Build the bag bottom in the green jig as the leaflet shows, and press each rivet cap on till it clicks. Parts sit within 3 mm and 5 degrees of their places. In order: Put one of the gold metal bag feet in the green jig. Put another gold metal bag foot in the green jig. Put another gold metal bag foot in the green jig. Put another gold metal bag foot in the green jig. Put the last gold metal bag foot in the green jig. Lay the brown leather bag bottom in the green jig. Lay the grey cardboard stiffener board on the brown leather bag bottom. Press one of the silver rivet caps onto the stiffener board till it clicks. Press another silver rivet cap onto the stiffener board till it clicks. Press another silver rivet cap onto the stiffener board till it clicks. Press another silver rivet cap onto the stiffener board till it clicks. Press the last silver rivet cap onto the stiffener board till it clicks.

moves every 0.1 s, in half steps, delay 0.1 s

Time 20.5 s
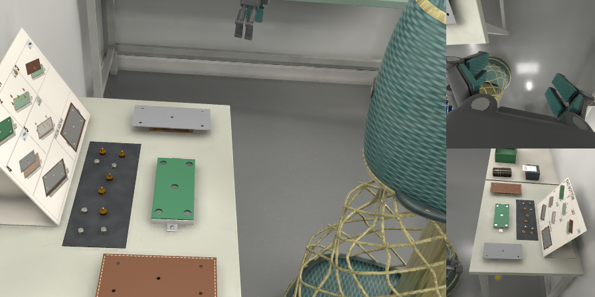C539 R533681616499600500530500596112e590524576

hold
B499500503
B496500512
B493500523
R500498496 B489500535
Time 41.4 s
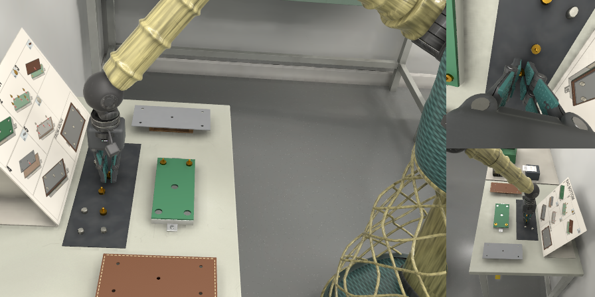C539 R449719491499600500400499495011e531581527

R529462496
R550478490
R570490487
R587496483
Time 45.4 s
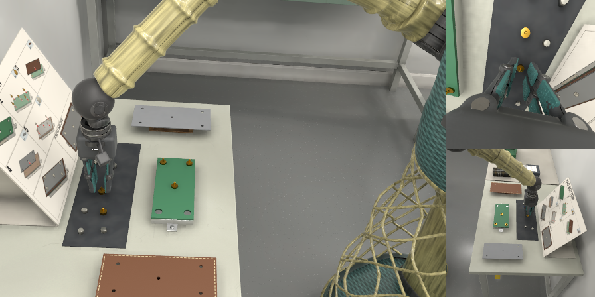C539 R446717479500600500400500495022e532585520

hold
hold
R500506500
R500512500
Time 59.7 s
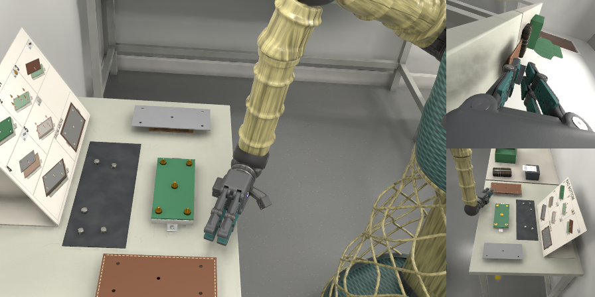C539 R515713441467516407495401485014e549585482

R491534475
R490538468500498500500
R492524469
R493508475
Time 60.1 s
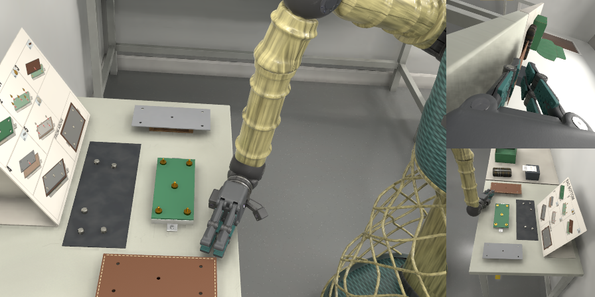C539 R513719436468515407495401485014e548592480

R498500486
hold
R500500500
R500500500500500500486
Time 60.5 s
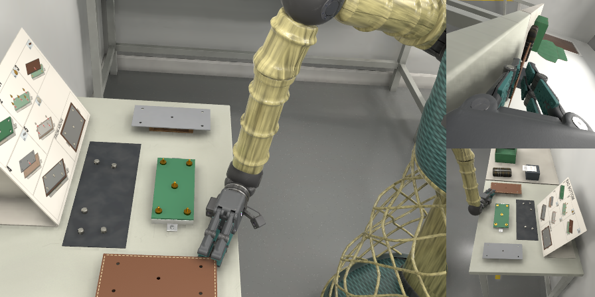C539 R512721432468515407495401485014e548593479

hold
hold
hold
R500498500500500500500
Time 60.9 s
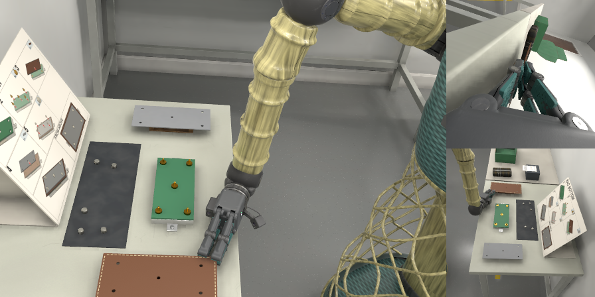C539 R512720432468515406496401486003e548593479

R500490500498500500500
R500480500496502501500
R500466502492502503500
R500458502488502502500
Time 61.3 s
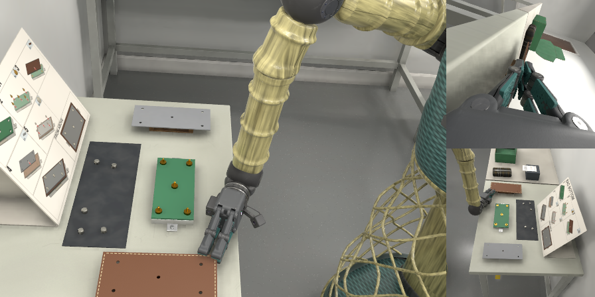C539 R512718432468513406496401487003e548592479

R500466504490508503500
R497480508494516503500
R497492512498524502500e492496515
R496498518500530502500
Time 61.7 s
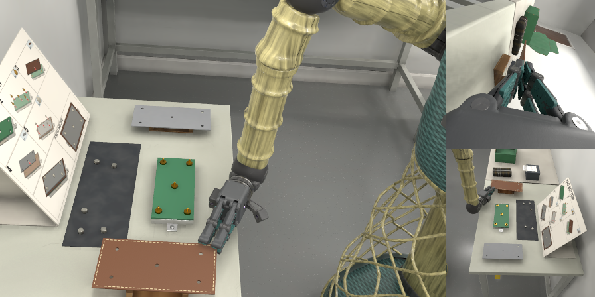C539 R512712434461506408498400494003e548588482

R495500522500534502500
R496500520500534502500
R496500518500536500500
R494500519500536500500
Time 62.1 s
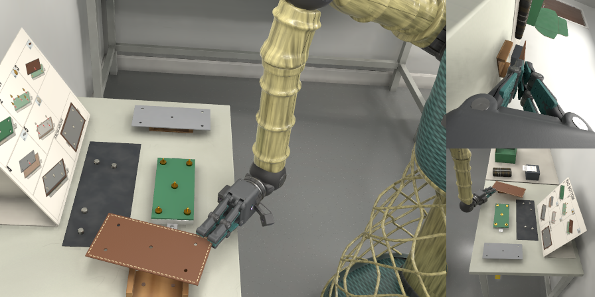C539 R511712438440506420497400495003e547588484

R494500519500536500500
R496500520500536502500
R496500520500538502500e491510505
R496500518500538500500e491510507
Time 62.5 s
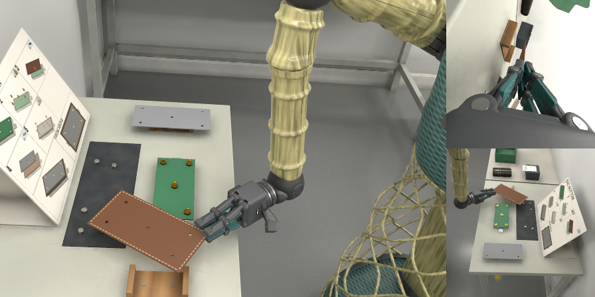C539 R509712442420506440495400496003e547588484

R496500520502536500500e494510503
R498500520502536502500e494514499
R496500518500536502500e492516501
R496500518500536502500e490518503
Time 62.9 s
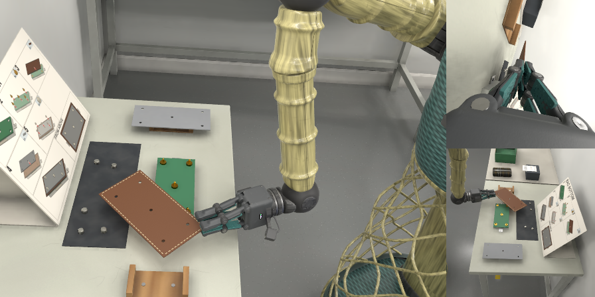C539 R509712447407507465494400496003e545590485

R496500520500536500500e489518505
R498500520500538500500e489518505
R496500520500536502500e490520503
R495500522502536502500e504514486
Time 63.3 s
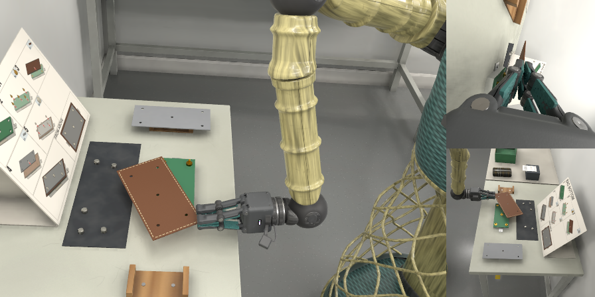C539 R508712451401507492493400499003e542594486

R495498522502536502500e520502468
R498498518502536500500e529498459
R498498516500532500500e529494461
R498500514500524500500
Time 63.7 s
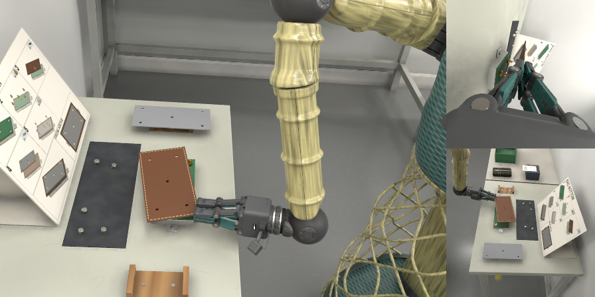C539 R507712456402506519493400499003e545596481

R499504510500516502500
R499508506502510502500
R498508502
R500508500
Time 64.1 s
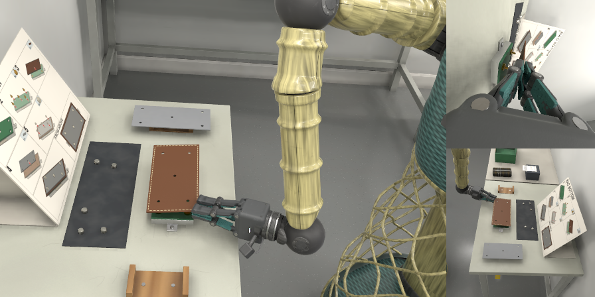C539 R507713458406506533494400500003e547597479

hold
hold
hold
R500504500
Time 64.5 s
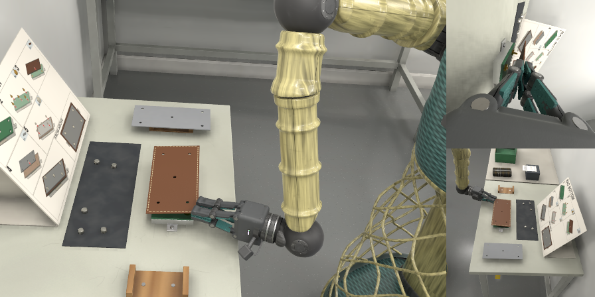C539 R507714458406506533494400500003e546598478

R502510500
R502512500
R500512500500498498500
R500510500
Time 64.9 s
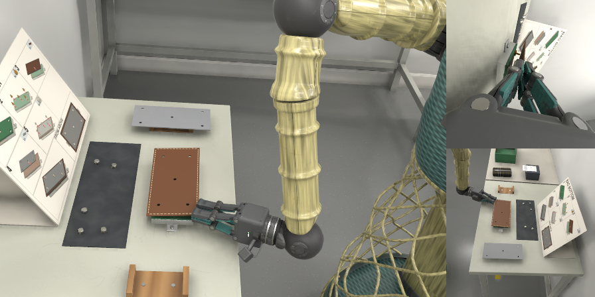C539 R507717458406506533494400500003e546600478

R500510500500500498500
R500510498
R500508498
R502504500
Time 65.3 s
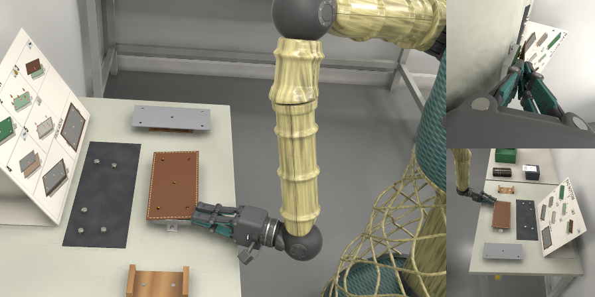C539 R507719458406507533492400500003e546601477

hold
R500500500
hold
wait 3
R502500500500500498512
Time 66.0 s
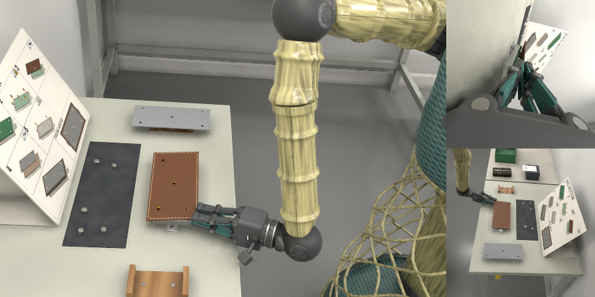C539 R507719458406507533492400500003e546602477

hold
hold
hold
hold
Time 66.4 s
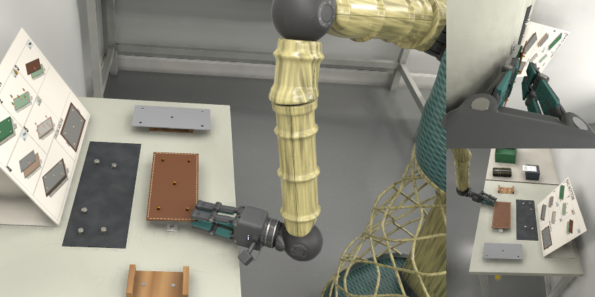C539 R507719458406508533492400500018e546602477

R500500500498500498500
R502502498499500494500
R508504497499500494500
R517502496499500496500
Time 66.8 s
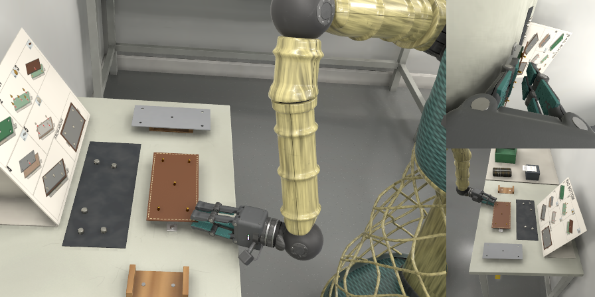C539 R507720458406511532489401501018e545601478

R523498493498500498500
R525494491
R521480493
R512462498498500498500
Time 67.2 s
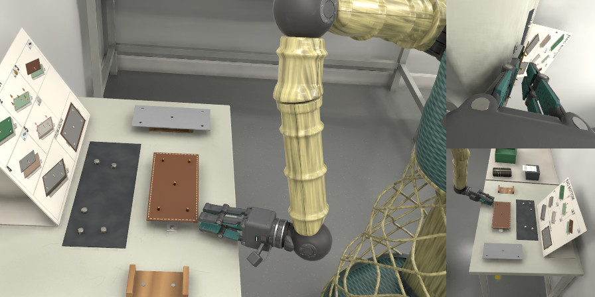C539 R512719457406513532487401502018e546600477

R505458507497502496500
R500468518491506493500e487464541
R490478529485510490500e474468559
R485486540480512485500
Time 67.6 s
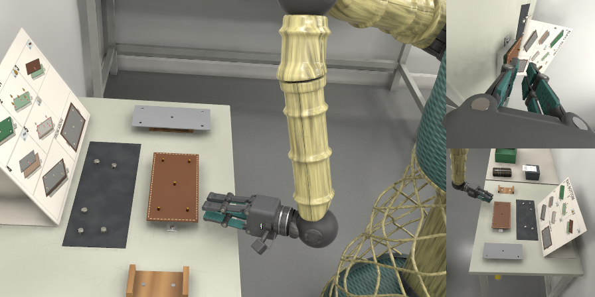C539 R513712459408518534483402507018e546592482

R484486546476514483500
R485486553472516480500
R483486552472518480500
R483488554472518478500e467472619
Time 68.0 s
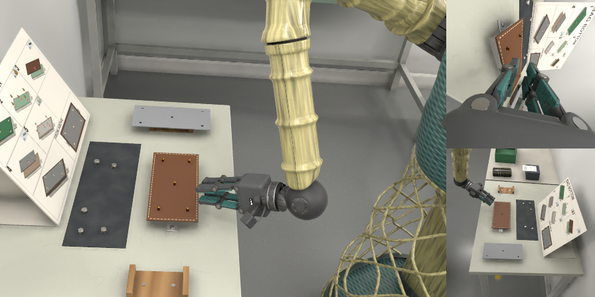C539 R509709469415537539472408528018e539584501

R483490554472518478500e471478623
R483490556472518480500e476482626
R483492556474518481500e482484625
R483494556474518479500e486490629
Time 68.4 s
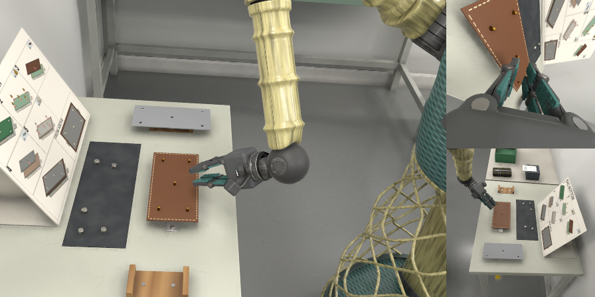C539 R505707481428557539465421550018e533579527

R481494558472518478500e491494634
R482494560472520480500e497502637
R482494562474520481500
R480498562474518481540
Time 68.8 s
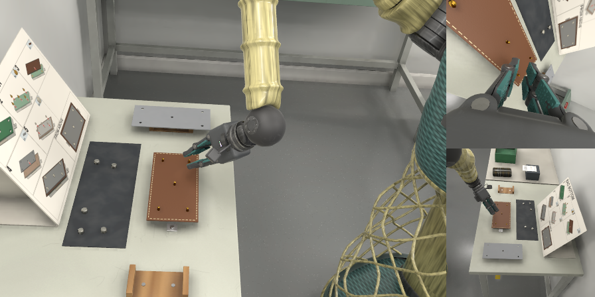C539 R501705494443575535462439570018e531578556

R478498566474520481540
R479502568476520479540
R477504570476520479540e522536632
R477506574476522479540e526544632
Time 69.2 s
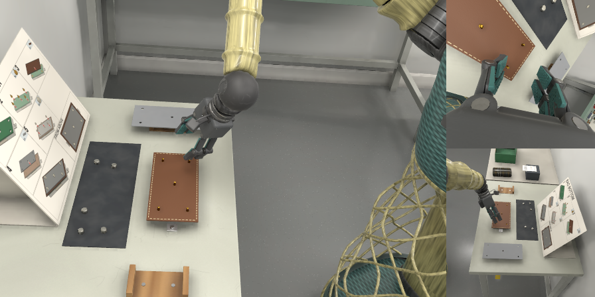C539 R497705509461588527466459585064e533581584

R476506578476522481535
R476510580478522481500
R475514584478524479500
R471516587478524479500
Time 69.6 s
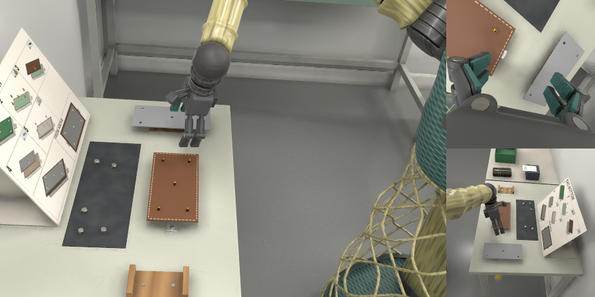C539 R491708526478596515476480595107e540591612

R471520587482522482500
R473522583484522482500
R479520570488518484500e529554558
R483518558491514489500e523544543
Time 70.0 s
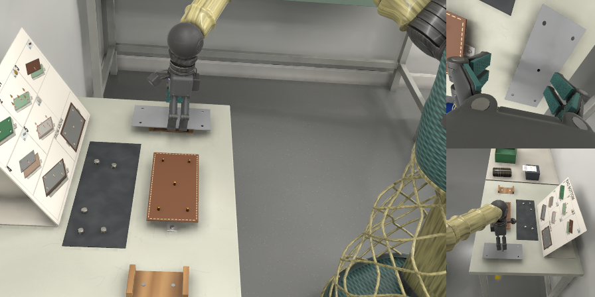C539 R485712545495600503491496600107e549603632

R487514543495510491500
R491508527497508494500
R497504512
hold
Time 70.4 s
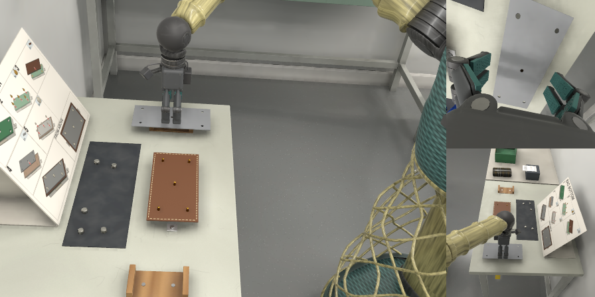C539 R482715553501600499498501600107e553610638

R502500500
hold
hold
R500502498
R502510498
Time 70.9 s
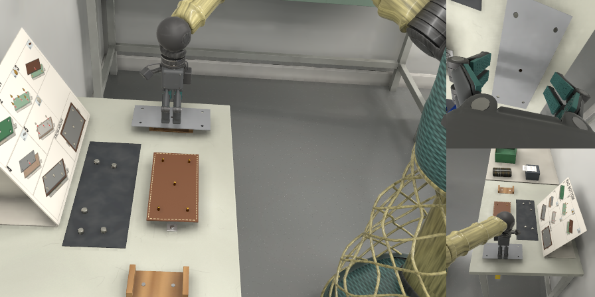C539 R482715554501600499498501600107e553610639

R502518500
R502520500502500500495
R500518500
R500514498
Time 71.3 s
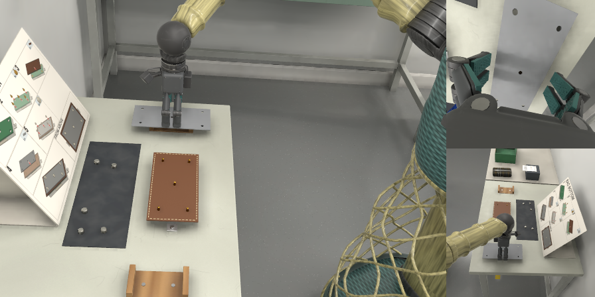C539 R482719554501600500498500600103e552611638

R502508498
hold
hold
R500498500500500500491
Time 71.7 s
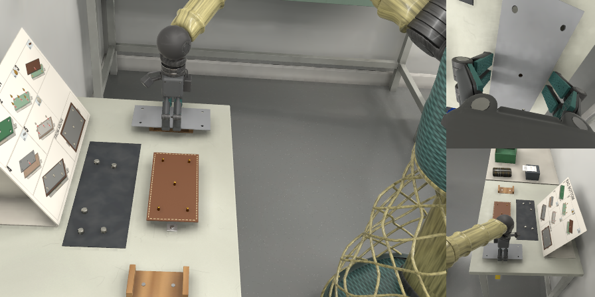C539 R482721554501600500498500600102e551611637

hold
hold
hold
R500496498500500500494
R500486498
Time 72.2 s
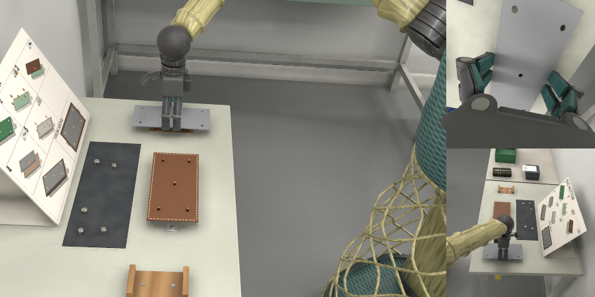C539 R482721554501600500498500600098e551611637

R502472498500502500500
R503464494500504500500
R502462486500506500500
R503474474500512500500
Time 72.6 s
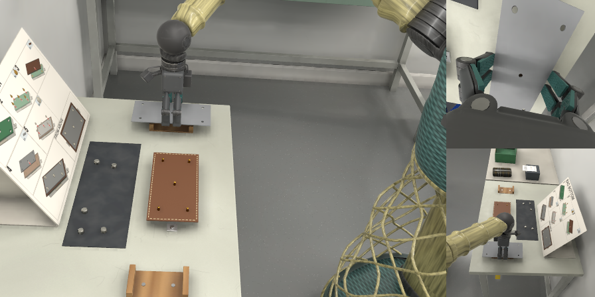C539 R482716553501600500499500600098e552610638

R504490464500520500500
R506496454500528500500
R506498448500532500500
R507498444500534500500
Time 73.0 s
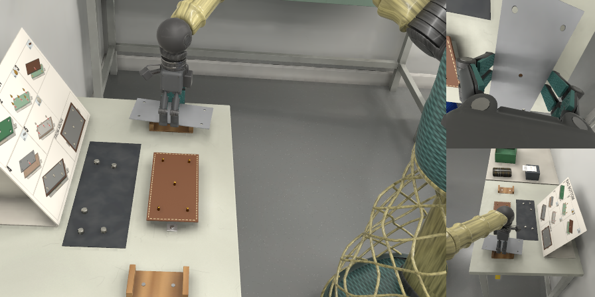C539 R483713546501600500514500599098e549606633

R507498442500536500500
R507498444500536500500
R505498446500536500500
R505498446500536500500
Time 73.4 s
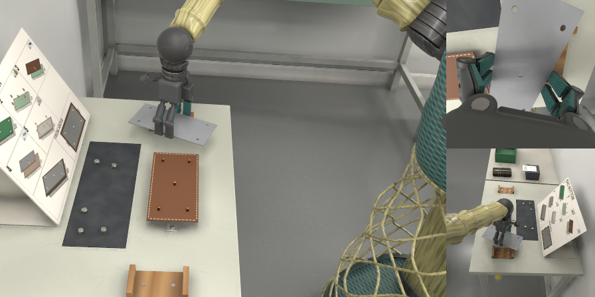C539 R484713534501600500540500592098e544601623

R507498446498536500500
R507498446498534500500
R507498446500534500500
R507498446500536500500
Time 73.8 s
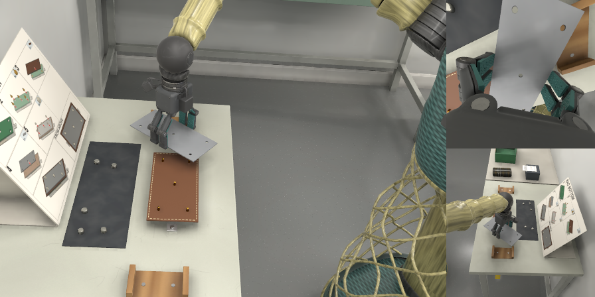C539 R485713523501600500563500578098e539597614

R507498446500536500500
R506498448500536500500
R507498446500536500500
R505498444500536502500
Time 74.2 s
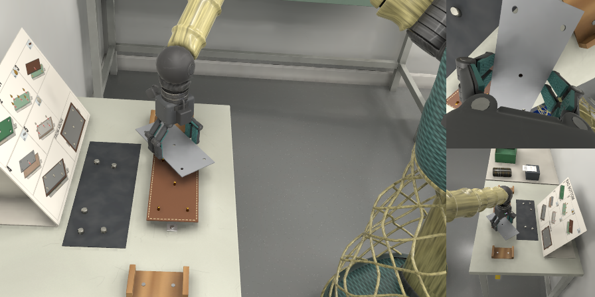C539 R487713511501600500582499557098e534594602

R505498444500536502500
R507498446498536500500
R507498446498534500500
R507500444500534500500
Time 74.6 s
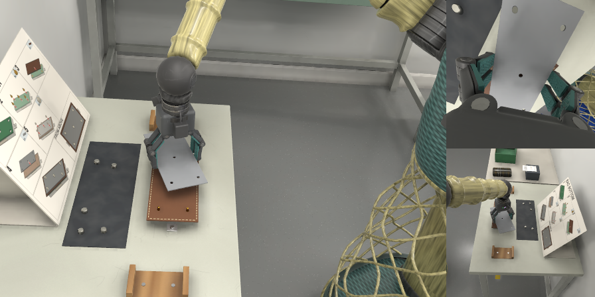C539 R488712499501600499595499533098e531591591

R507500446500532500500
R506498454500526500500
R504498464500522500500
R503506476500514500500
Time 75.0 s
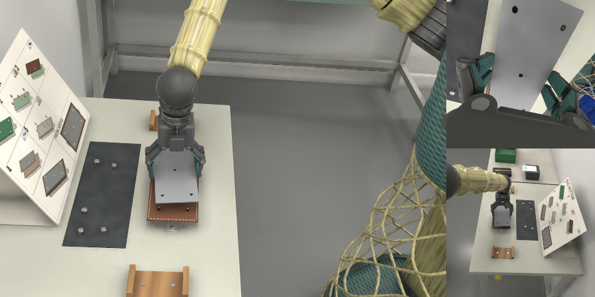C539 R489713488501600499600499510098e529588580

R502512486498508500500
R501512494
R500510500
hold
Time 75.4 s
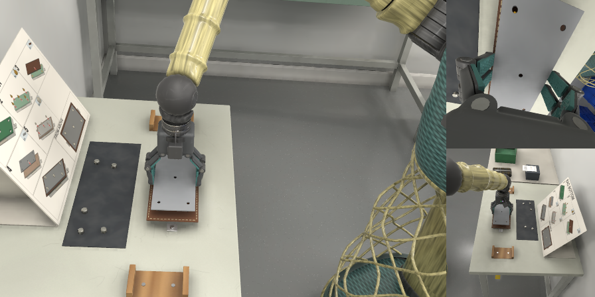C539 R489715484501600499600499502098e528589576

hold
hold
hold
R500504498502500502500
R500508498
